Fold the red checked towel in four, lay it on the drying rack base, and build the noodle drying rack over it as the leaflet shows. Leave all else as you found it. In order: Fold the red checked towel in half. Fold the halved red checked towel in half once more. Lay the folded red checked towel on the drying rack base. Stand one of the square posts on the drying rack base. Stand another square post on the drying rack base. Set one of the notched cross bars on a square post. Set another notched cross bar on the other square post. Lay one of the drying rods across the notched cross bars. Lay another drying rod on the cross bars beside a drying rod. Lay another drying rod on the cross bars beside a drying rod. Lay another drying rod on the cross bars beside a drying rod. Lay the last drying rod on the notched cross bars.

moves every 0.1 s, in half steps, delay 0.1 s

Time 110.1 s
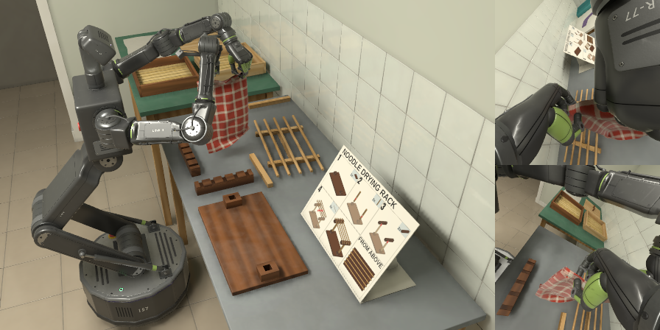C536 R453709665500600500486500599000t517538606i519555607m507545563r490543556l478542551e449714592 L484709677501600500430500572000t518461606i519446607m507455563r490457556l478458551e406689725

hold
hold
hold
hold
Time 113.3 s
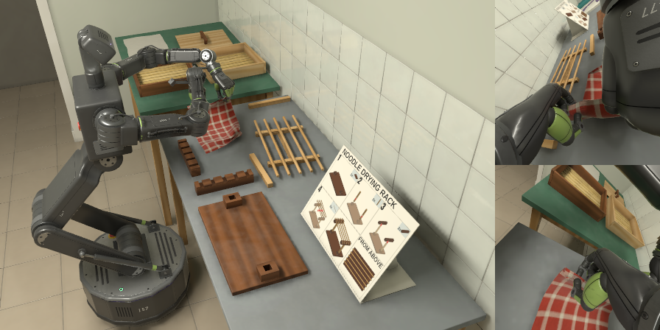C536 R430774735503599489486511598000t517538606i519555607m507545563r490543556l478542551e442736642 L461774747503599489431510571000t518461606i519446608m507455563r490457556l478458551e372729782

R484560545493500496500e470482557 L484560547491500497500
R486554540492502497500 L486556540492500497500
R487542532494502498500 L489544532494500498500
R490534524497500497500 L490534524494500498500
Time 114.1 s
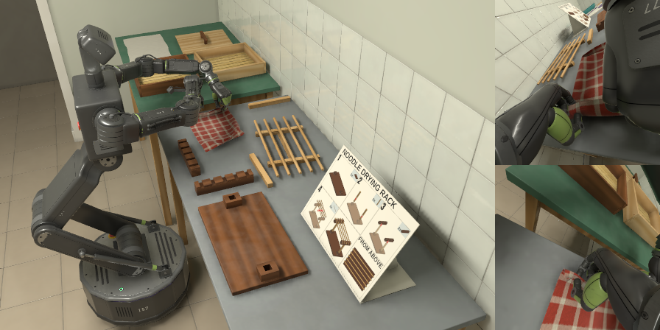C536 R425792748507598480487520597000t517538606i519555607m507545563r490543556l478542551e431736659 L457792760506598481431518570000t518461606i519446608m507455563r490457556l478458551e366740783

L501496498
hold
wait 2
R499498496 L499496497
R500498494 L499496496
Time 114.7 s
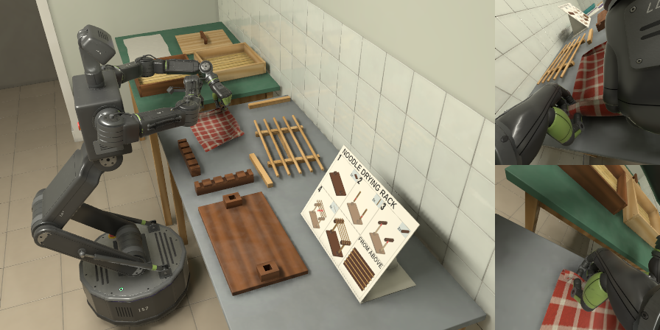C536 R425792749507598481487520597000t517538606i519555607m507545563r490543556l478542551e431736659 L457792760506598480431518570000t518461606i519446608m507455563r490457556l478458551e366740783

hold
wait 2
Rt501507496i501495497m500500501r499499501
Rt501498500i500503499m500499505r500498504l501498502
Rt500490500i498512500m500501507r500498507l500499504
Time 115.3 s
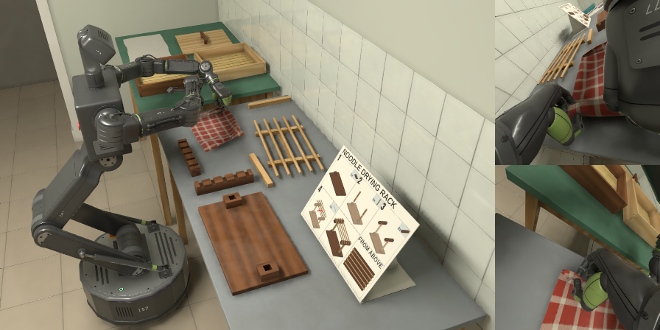C536 R425792748507598481487520597000t517538606i519555607m507545563r490543556l478542551e431736659 L457792760506598480431518570000t518461606i519446608m507455563r490457556l478458551e366740783

Rt500488500i498514501m500499509r500498508l500498505
Rt499489500
Rm500499504r500499503l500500502
R499496497r500500502l501500502
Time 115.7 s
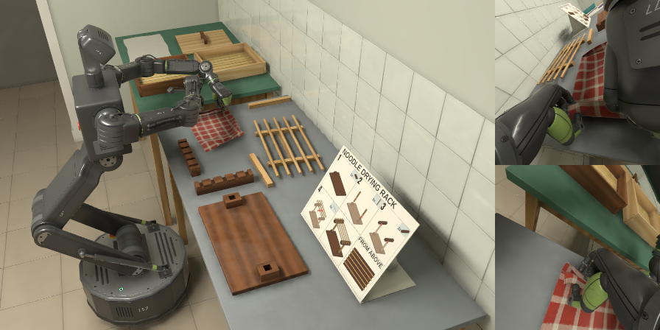C536 R425792748507598481487520597016t517526606i517569608m507544573r490540565l478539556e431736659 L457792760506598480431518570000t518461606i519446608m507455563r490457556l478458551e366740783

hold
R499494497t500495500i500505500l500500502
R498488499l500500502
R497480501
R497468503
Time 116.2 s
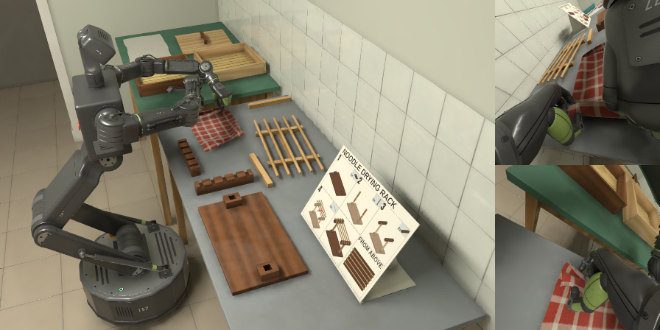C536 R425791748507598481487520597023t517521606i517573608m507544574r490540566l478539559e431735659 L457792760506598480431518570000t518461606i519446608m507455563r490457556l478458551e366740783

R501462496
R508462482
R521466458
R533470433e544484445
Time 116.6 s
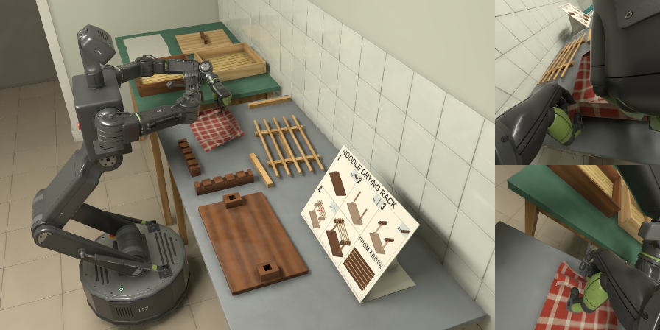C536 R426785748507598481487520597025t517520606i517575608m507544574r490540566l479539560e432732658 L457792760506598480431518570000t518461606i519446608m507455563r490457556l478458551e366740783

R543474418e549488424
R546476410e547488419
R547478412
R552482416501500503500
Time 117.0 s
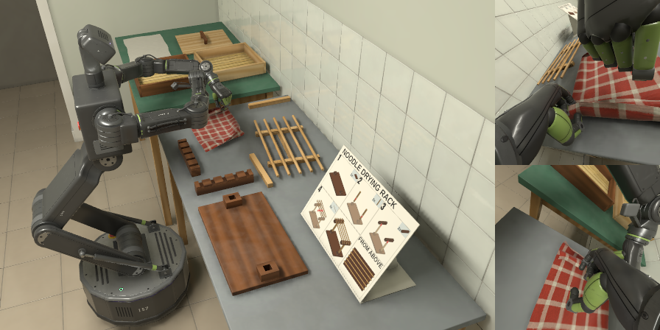C536 R435779732507598481487520597025t517520606i517575608m507544574r490540566l479539560e443729642 L457792760506598480431518570000t518461606i519446608m507455563r490457556l478458551e366740783

R558490429504502501500
R567502440506506502500
R574508451509508503500
R576512456511508504500
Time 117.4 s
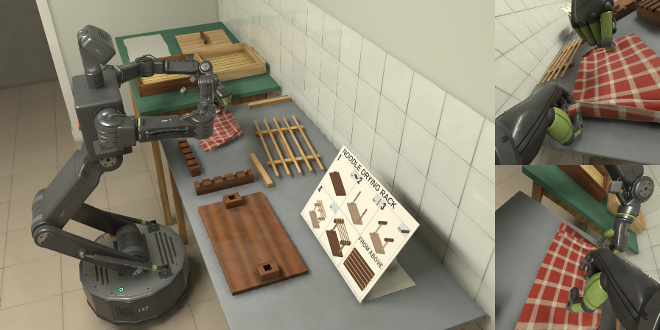C536 R446777718506598483488517598025t517520606i517575608m507544574r490540566l479539560e448730626 L457792760506598480431518570000t518461606i519446608m507455563r490457556l478458551e366740783

R575514460511510504500
R575514460511510504500
R575514460512508502500
R571514461512508502500e500512468
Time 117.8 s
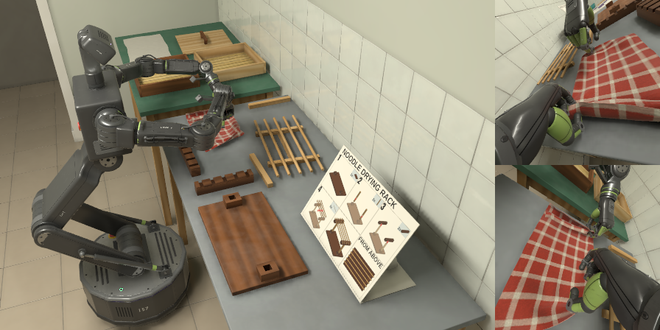C536 R464780708502600492495508600025t517520606i517575608m507544574r490540566l479539560e449735615 L457792760506598480431518570000t518461606i519446608m507455563r490457556l478458551e366740783

R557510469510508501500
R539506478506506500500
R522502486504502501500
hold
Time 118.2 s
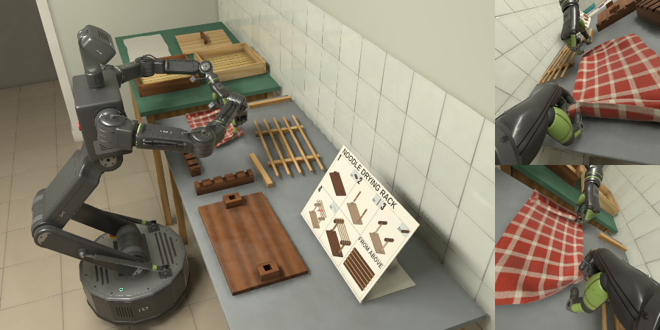C536 R477783702500600499501501600025t517520606i517575608m507544574r490540566l479539560e449738609 L457792760506598480431518570000t518461606i519446608m507455563r490457556l478458551e366740783

R501498498
hold
hold
R497500497500492500500t500504500i500495500
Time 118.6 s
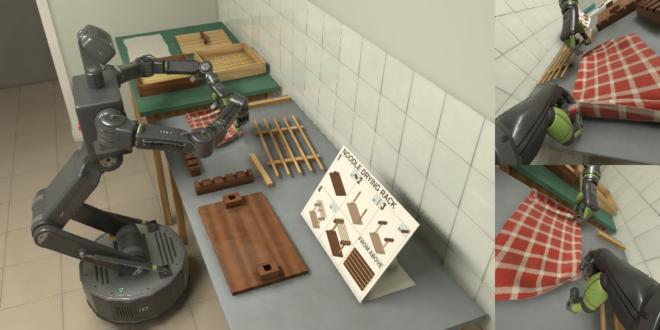C536 R478783701500600500500500600025t517520606i517575608m507544574r490540566l479539560e449738609 L457792760506598480431518570000t518461606i519446608m507455563r490457556l478458551e366740783

R495502496501484498500
R495506496500474500500i500495500
R495508496500468500500t500503500i500496500
R492510497500464500500
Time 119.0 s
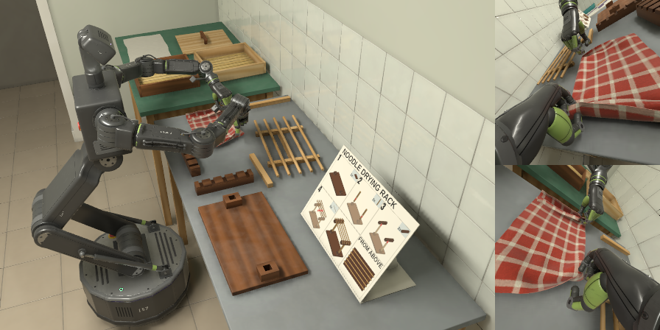C536 R478784701500600500489500599019t517523606i517570608m507544574r490540566l479539560e449739611 L457792760506598480431518570000t518461606i519446608m507455563r490457556l478458551e366740783

R492510497500462500500t500502500i500498500
R493510496500462500500t500499500
R493510496501466498500t500501500i500497499m500500499r500500499l500500499
R495516496501476498500t501502500i500500499m499500500r500500499l501500500
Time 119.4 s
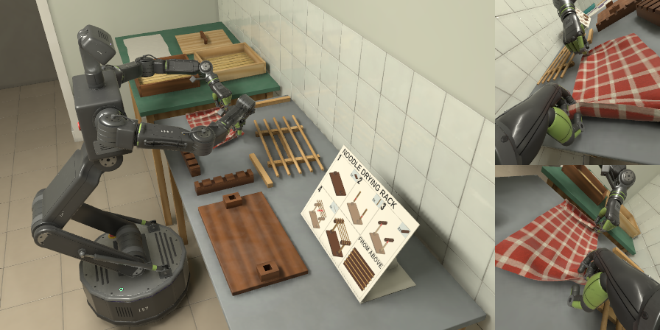C536 R476787701500600500462500593015t517525606i517567608m507544574r490540566l479539560e448741617 L457792760506598480431518570000t518461606i519446608m507455563r490457556l478458551e366740783

R497524497500486500500i500498499
R497522497i500501500m500500501r500500501
R497516497
R499508497
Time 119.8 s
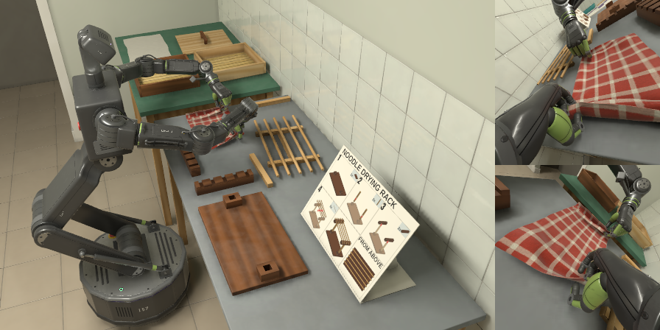C536 R476792701500600500451500587012t518527606i518565607m506544574r490540566l479539560e447743621 L457792760506598480431518570000t518461606i519446608m507455563r490457556l478458551e366740783

hold
hold
Rt500505500i500496500
hold
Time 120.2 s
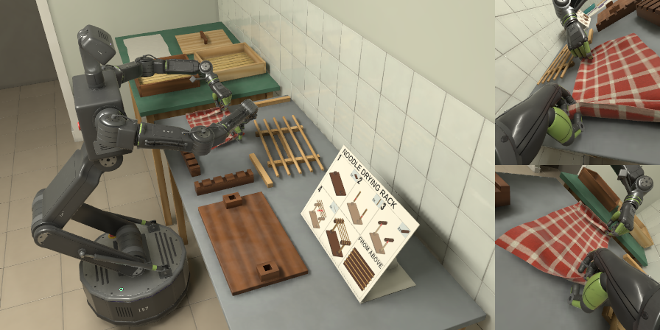C536 R476793701500600500451500587012t518528606i518566607m506544574r490540567l479539560e447743621 L457792760506598480431518570000t518461606i519446608m507455563r490457556l478458551e366740783

Ri501496500
Ri501496500
Rt500501500i501496500
Rt500502500i500496500
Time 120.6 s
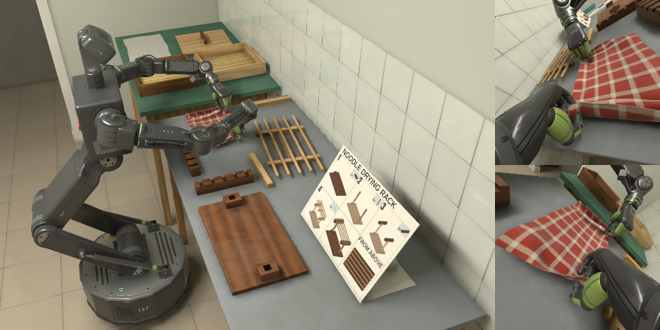C536 R476793701500600500451500587005t518533606i519561607m506544574r490540566l479539560e447743621 L457792760506598480431518570000t518461606i519446608m507455563r490457556l478458551e366740783

Rt500503500i500496500
Rt500503500i500496500
Rt500503500i500495500
Rt500503500i501495500
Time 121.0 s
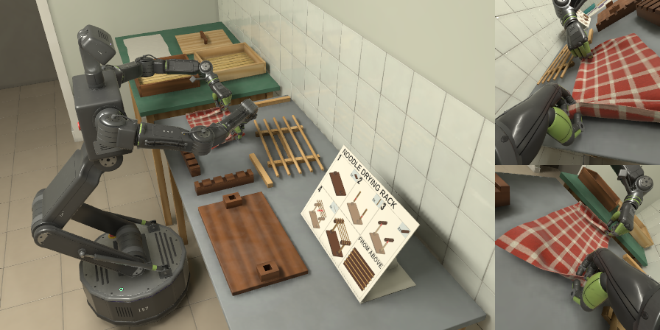C536 R476793701500600500451500587000t518536606i519556608m506544574r490540567l479539560e447743621 L457792760506598480431518570000t518461606i519446608m507455563r490457556l478458551e366740783

Rt500503500i501495500
Rt500503500i501495499
Rt500504500i501495499
Rt500501499i500499499
Rt500504497i500495497m500500499r500500499l500500499
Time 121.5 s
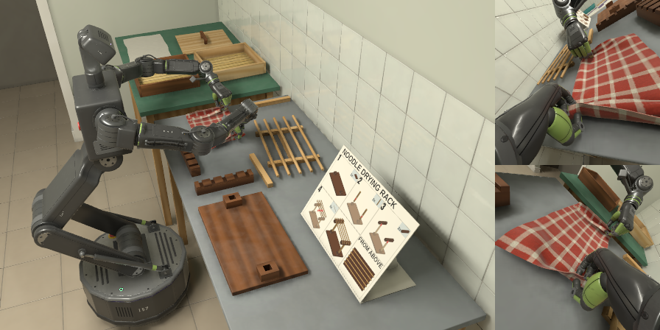C536 R476793701500600500451500587000t518537608i520552609m506544574r490540567l479539560e447743621 L457792760506598480431518570000t518461606i519446608m507455563r490457556l478458551e366740783

Rt500508495i501492495m500500497r500500497l500500497
Rt501510495i502491494
R498496495m500500497r500500497l501500497
R498494493500502500500m500500497r500500497
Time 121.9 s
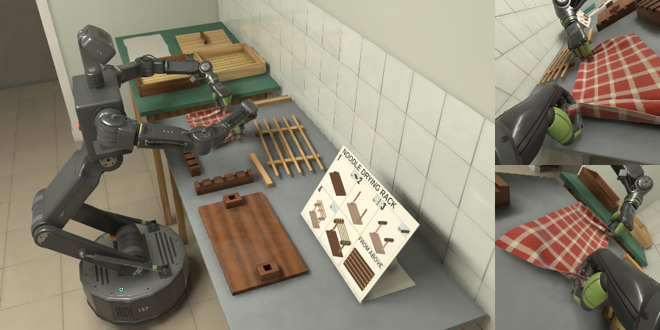C536 R476793701500600500451500587000t518537607i519552608m506544572r490540564l479539557e447743621 L457792760506598480431518570000t518461606i519446608m507455563r490457556l478458551e366740783

R500490487500506500500m500500497r500500497l500500498
R501488484500510500500m500500497r500500497l500500498
R501484477500512500500m500500497r500500497l500500498
R502482475500514500500m500500497r500501497l500501498e504492463
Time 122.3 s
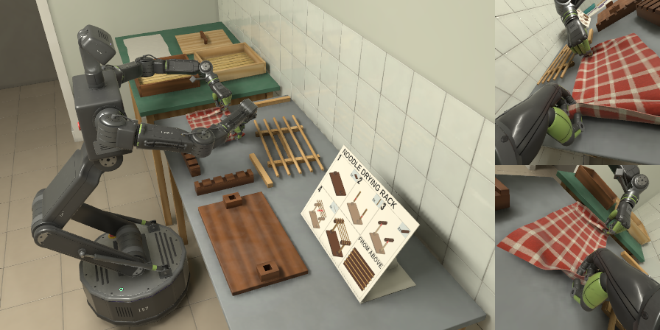C536 R476791698500600500456501590000t518537607i519552608m507544568r490540560l479539554e447743617 L457792760506598480431518570000t518461606i519446608m507455563r490457556l478458551e366740783

R503480473500514500500m500500497l500501498e504490463
R502482475502514501500m500500497r500501498e503492465
R501484477502512501500m500501498r500501499l500501499
R500486481500510500500m500501498l500501499
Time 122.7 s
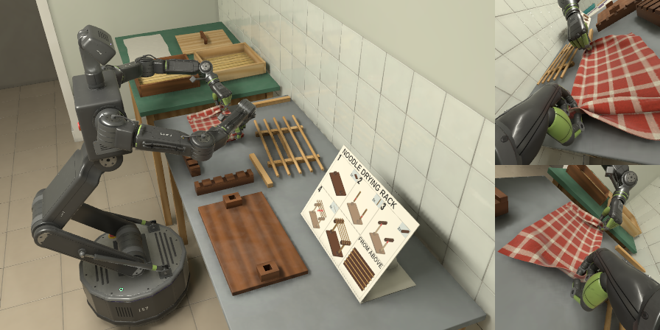C536 R477788693500600500466500594000t518537607i519552608m507544564r490541557l479540552e448742609 L457792760506598480431518570000t518461606i519446608m507455563r490457556l478458551e366741783

R501488485500508500500r499501499
R501492490r499501499l500501499
R500496494500502500500
Rr500501499
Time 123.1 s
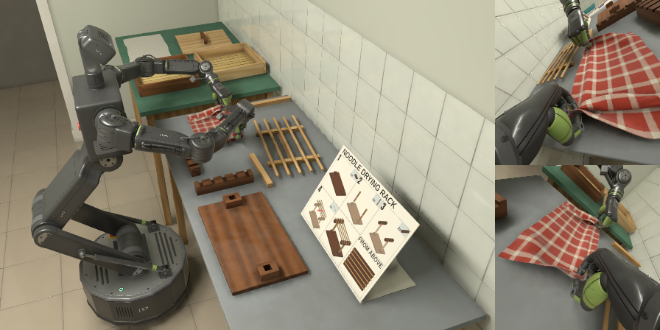C536 R477786691500600500470500595000t518538607i519552609m507545562r490542556l478542551e449741605 L457792760506598480431518570000t518461606i519446608m507455563r490457556l478458551e366741783

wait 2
R501504498
R503512499
R504520499
R506526500
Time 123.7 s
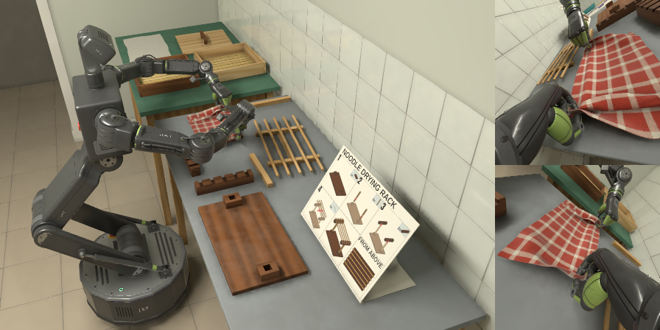C536 R478787691500600500470500595000t518538607i519552609m507545562r490543556l478542551e448741605 L457792760506598480431518570000t518461606i519446608m507455563r490457556l478458551e366741783

R506524500
R502516501t501509495
Rt500504497i501497497m500499503r500499502l500499501
R499500497t500494499i499508499m500498507r500499504l501498505
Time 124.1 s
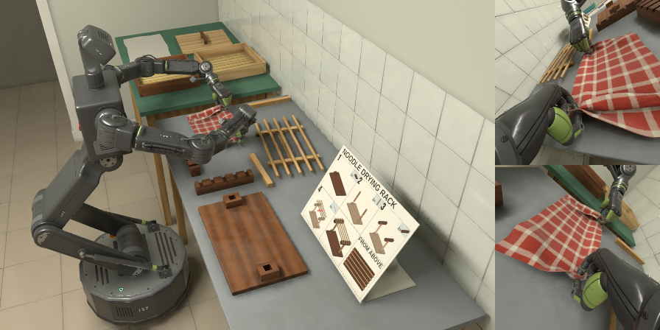C536 R479792692500600500470500596000t518538607i519552609m507545562r490543556l478542551e448744607 L457792760506598480431518570000t518461606i519446608m507455563r490457556l478458551e366741783

Rt499488500i498516499m499500508r500498508l501498506
Rt500487501i498516500m499501507r500499505l501498507
Rt500491501i499509500m500500505
Rt500497500r500500502l500500502
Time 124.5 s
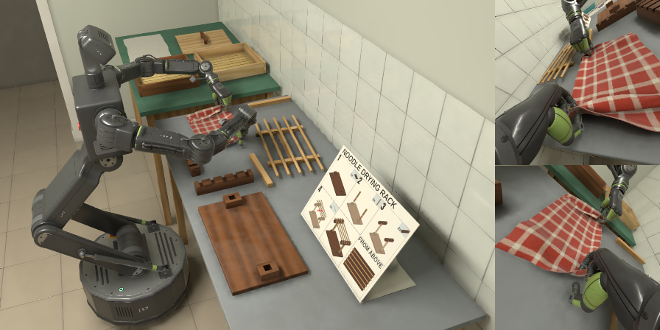C536 R479793692500600500470500596013t517527607i517567608m506544571r490540563l479539557e448744607 L457792760506598481431518570000t518461606i519446608m507455563r490457556l478458551e366741783

Rl500500501
R499496497m500500501r500500502
R499492496r500500502
R501484496
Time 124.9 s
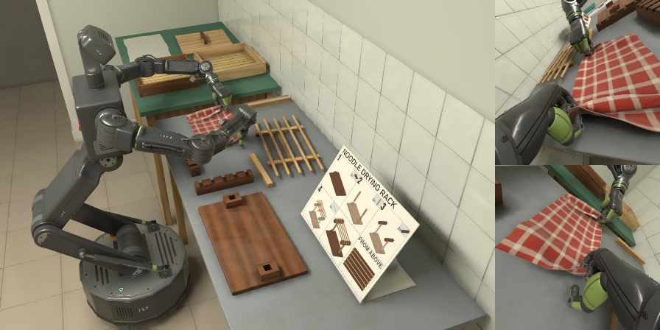C536 R479792692500600500470500596017t517524607i517569608m506543574r490540565l479539560e448744607 L457792760506598480431518570000t518461606i519446608m507455563r490457556l478458551e366741783

R504476495500502500500
R506472496500504500500t500498500i500502500
R507474504501510498500
R508480513501518498500
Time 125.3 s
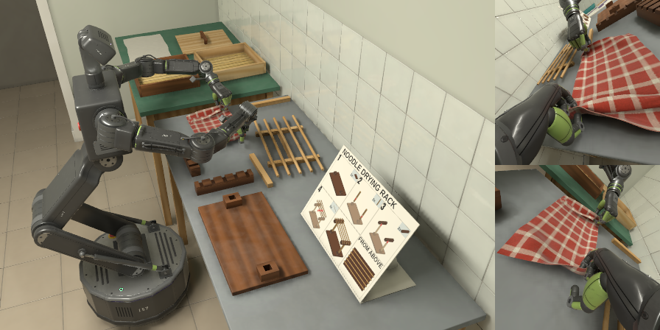C536 R480788691500600500473500596019t517523607i517571608m506544574r490540566l479539560e448742607 L457792760506598480431518570000t518461606i519446608m507455563r490457556l478458551e366741783

R507486515500518500500
R504490512500512500500
R502494505500506500500
hold
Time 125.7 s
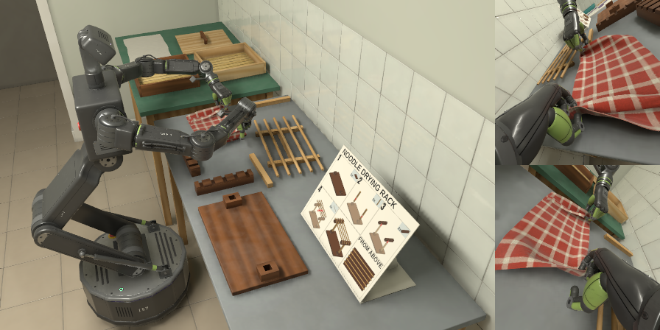C536 R482785695501600500483500599020t517523607i517571608m506544574r490540566l479539560e449740608 L457792760506598480431518570000t518461606i519446608m507455563r490457556l478458551e366741783

hold
hold
R499498504t500502499i500498499
R502496511500498500500t500505499i500496499m500500498r500500498l500500498
R505492523500494500500t500502500i500499500m500500499r500500499l501500500
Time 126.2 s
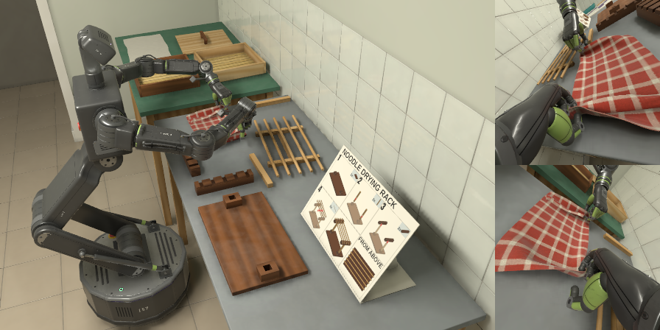C536 R482785695500600500483500599018t517524606i517570607m506544574r490540566l479539560e449740609 L457792760506598480431518570000t518461606i519446608m507455563r490457556l478458551e366741783

R509490530502492501500t500504499i500497499m500500498r500500499l500500499
R509490535502492501500t500499501i500501501m500500501r500500501l500500501
R508490532501494498500
R504490525501494498500
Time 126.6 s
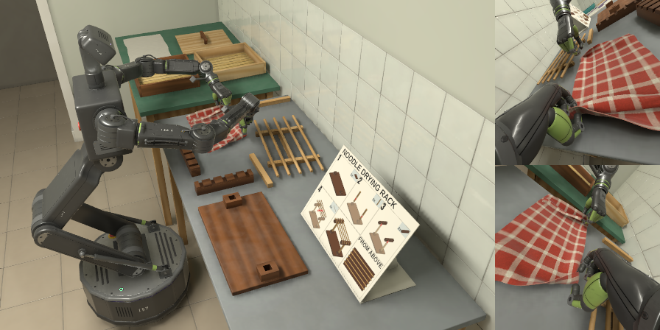C536 R484784702500600500478500598015t517526606i517569607m506543573r490540565l478539559e448739618 L457792760506598480431518570000t518461606i519446608m507455563r490457556l478458551e366741783

R504494514t500499500
R502496507500498500500
hold
hold
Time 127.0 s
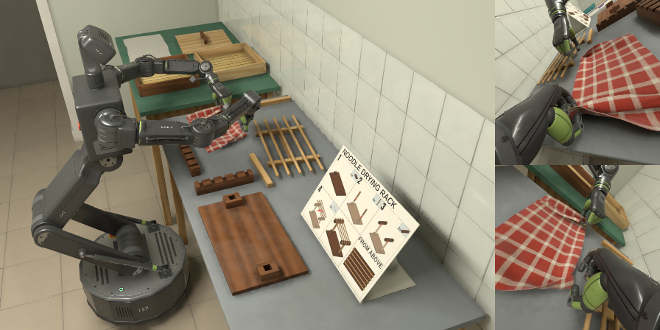C536 R485783706500600500475500597017t517525607i517570608m506544574r490540566l478539560e448737624 L457792760506598480431518570000t518461606i519446608m507455563r490457556l478458551e366741783

hold
R499504502500504500500t500505500i500495500
R500512506500508500500
R498522512500510500500t500503500i500497500
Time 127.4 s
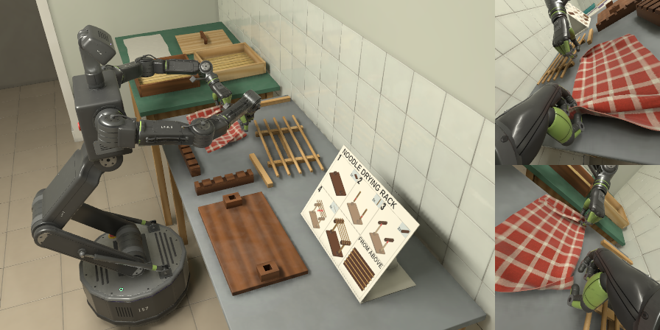C536 R485784706500600500477500597013t517527607i517567608m506544574r490540566l478539560e447738625 L457792760506598480431518570000t518461606i519446608m507455563r490457556l478458551e366741783

R497528514500512500500t500501499i500498499l501500499
R499532510t500501500i500498500l501500500
R499530502t500499499i500497499
R499524497t500501500i500499500e495506502
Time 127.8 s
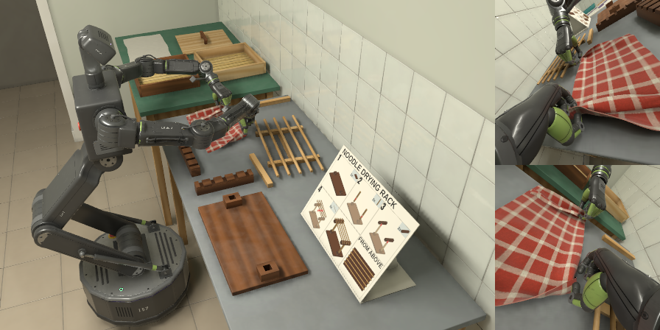C536 R485791709500600500483500599009t517530606i518564608m506544574r490540566l479539559e446740627 L457792760506598480431518570000t518461606i519446608m507455563r490457556l478458551e366741783

R499516497t500502499i500498499
R499506497t500500501i500500501
Rt500501500i500498500
Rt501503499i501495499m500500497r500500497l500500498
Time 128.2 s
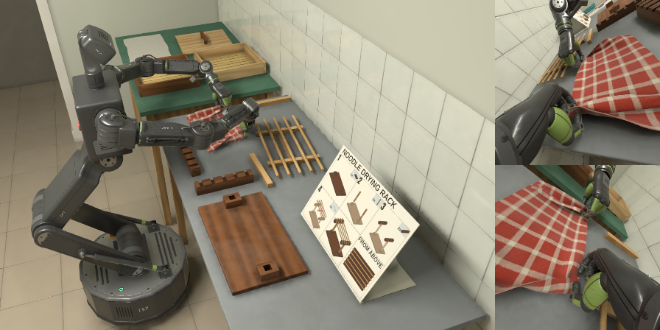C536 R485794709500600500483500599008t517531606i518563608m506544574r490540566l479539559e446742627 L457792760506598480431518570000t518461606i519446608m507455563r490457556l478458551e366740783

Rt501504499i501495498l500500497
Rt501507498i501493497m500500497r500500497
Rt501506498i501494498m500500497r500500497l501501497
R499494496m500500497r500500497
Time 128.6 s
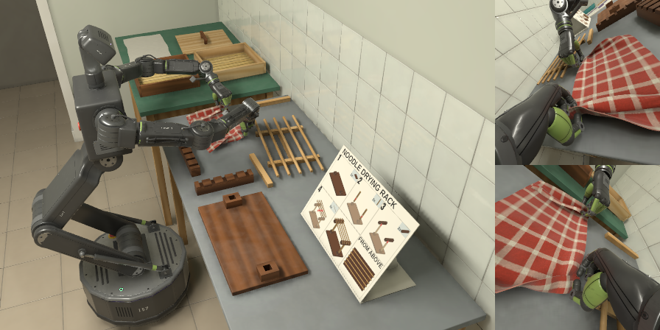C536 R485794709500600500483500599000t518537604i519556605m506543570r490540562l479539557e446742627 L457792760506598480431518570000t518461606i519446608m507455563r490457556l478458551e366741783

R500490494t500504499i500497499m500500497r500500497l501501498
R501484490i500497499m500500497r500500497l500500498
R501480484t500503499i501497499m500500497l500500498
R501478479t500504499i500496500m500500497r500501498l500500498
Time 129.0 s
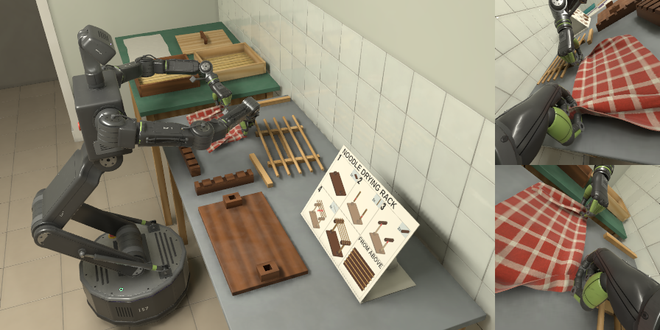C536 R486792708500600500483500599000t518540604i519553605m507544566r490540559l479540553e446741626 L457792760506598480431518570000t518461606i519446608m507455563r490457556l478458551e366741783

R501478477l500501498
R503482472t500505499i501496499m500501498r499501499
R500486468t500506498i501495498r499501499
R499492466m500501499l500501499
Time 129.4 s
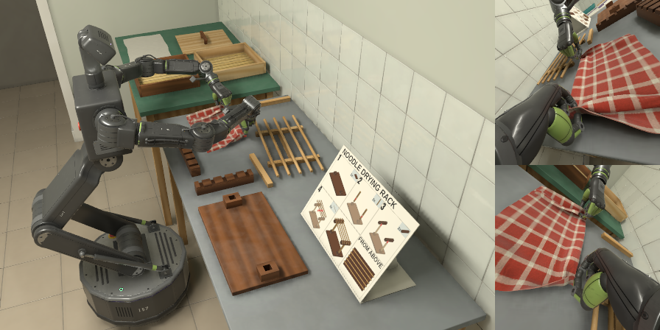C536 R487788703500600500483500599000t518541605i520552606m507544563r490541557l479541551e448740621 L457792760506598480431518570000t518461606i519446608m507455563r490457556l478458551e366741783

R500494464t500506497i501494497r500501499
R498496468r500501499
R499498472r500501499
R498498480t500507496
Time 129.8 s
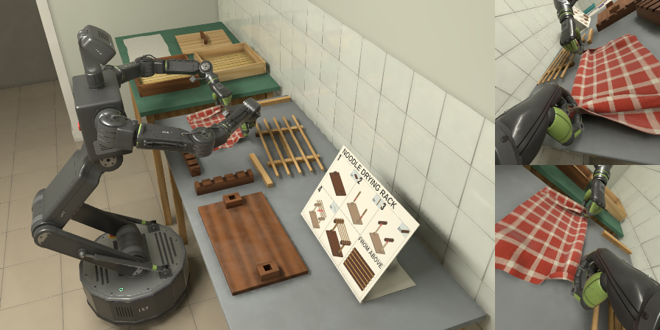C536 R486787696500600500483500599000t518541606i520552607m507545563r490542556l478542551e449740614 L457792760506598480431518570000t518461606i519446608m507455563r490457556l478458551e366741783

R498496487
Ri500493496
hold
hold
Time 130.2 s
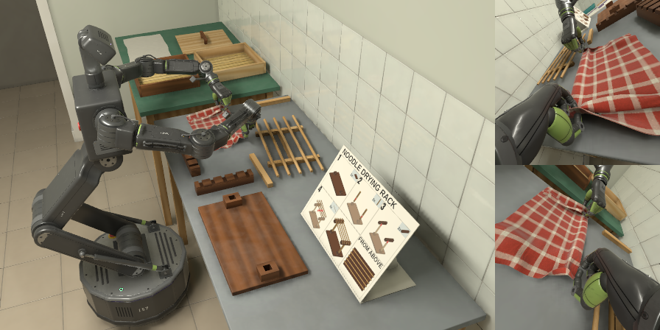C536 R487787694500600500483500599000t518541606i519552607m507545563r490543556l478542550e449741611 L457792760506598480431518570000t518461606i519446608m507455563r490457556l478458551e366741783

hold
R499498497508500503500
R501496496517502506500
R502496494525502508500
R502496494532500511500
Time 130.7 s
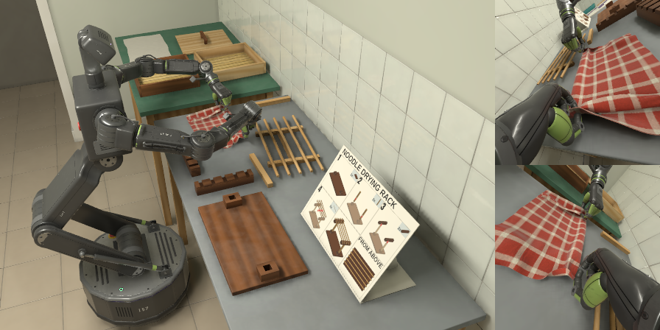C536 R487787694498600506484494599000t518541606i519552607m507545563r490543556l478542550e448742610 L457792760506598480431518570000t518461606i519446608m507455563r490457556l478458551e366741783

R502496494536500512500e490532480
R501496496536500512500
R501496496536500512500
R501498496536500512500
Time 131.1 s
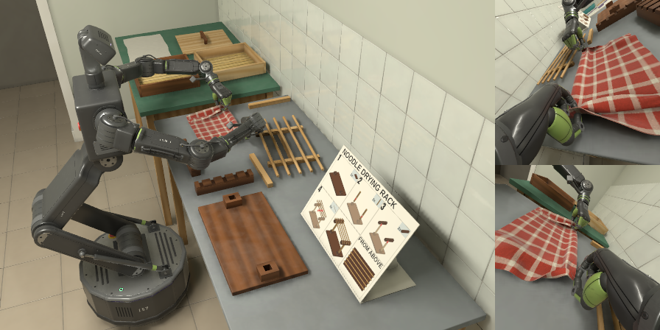C536 R487786695490595530486469594000t518541606i519552607m507545563r490543556l478542550e446749605 L457792760506598480431518570000t518461606i519446608m507455563r490457556l478458551e366741783

R503500497532502511500
R503502499528500510500
R502508501517500506500
R502510501508500503500
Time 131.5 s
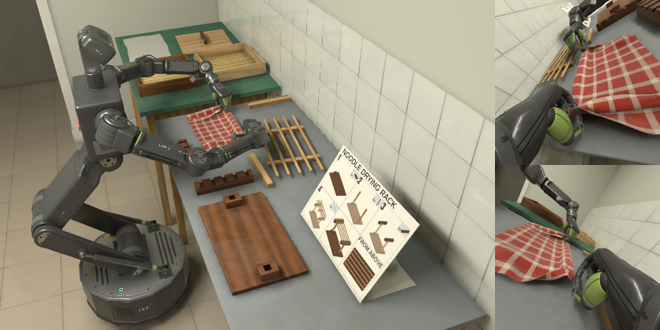C536 R488786695482584552489446584000t518541606i519552607m507545563r490543556l478542550e443757606 L457792760506598480431518570000t518461606i519446608m507455563r490457556l478458551e366741783

R502504501t501503498i501497498m500500502r500499502l500499501
Rt500496500i500505500m500499507r500498506l501499503
Rt500491501i499510500r500497506l501498507
Rt499490502i498510501m500499508r500499507l500499505
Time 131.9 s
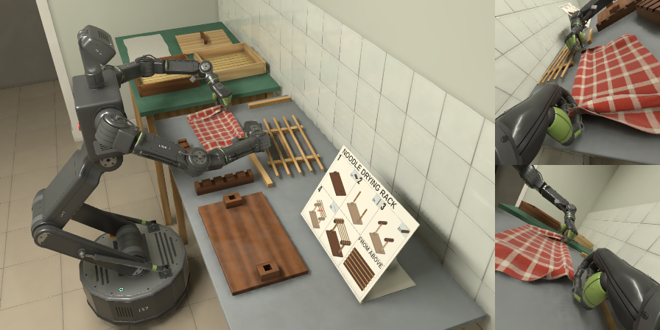C536 R488788696481582555490443582000t518541606i520552607m507545564r490542557l478541551e442758608 L457792760506598480431518570000t518461606i519446608m507455563r490457556l478458551e366741783

Rt500494501m500500506
Rt500498500r500501503l500500502
hold
Rr500500501
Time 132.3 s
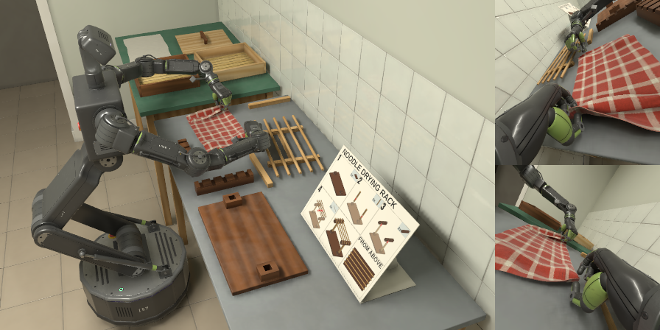C536 R488788696481582554490443582007t518531607i518563608m507544574r490540565l478540558e442758608 L457792760506598480431518570000t518461606i519446608m507455563r490457556l478458551e366741783

Rl500500501
R497498497
R496500492494500498500
R498502489489500496500
R496502482481500494500l501499501
R494502475472500490500
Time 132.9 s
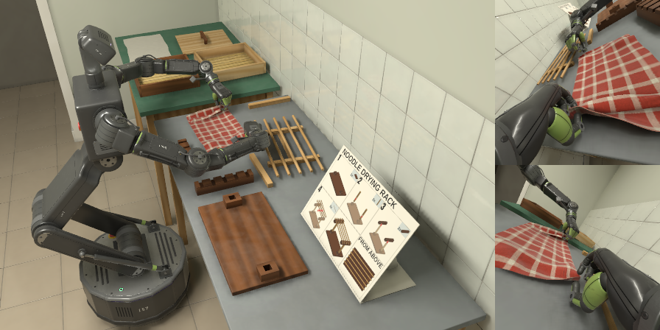C536 R488789695482584551489447584007t518531607i518563608m507544574r490540566l478540559e443757606 L457792760506598480431518570000t518461606i519446608m507455563r490457556l478458551e366741783

R493504472468500487500
R493506470467500486500e513466479
R491504471466500488500e513462481
R488496473468500489500
